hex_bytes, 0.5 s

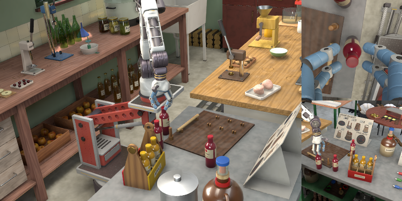R -19 931 1814, -2 100 -5, -91 0 41, 38, tips 18 -27 147, 18 27 146, -18 27 147, -18 -27 147. Base. Camera 1110, -4 44 90, 100 8 0

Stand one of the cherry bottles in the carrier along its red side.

7EE801935800800800E1080088C800800784801800777801800896801800800800
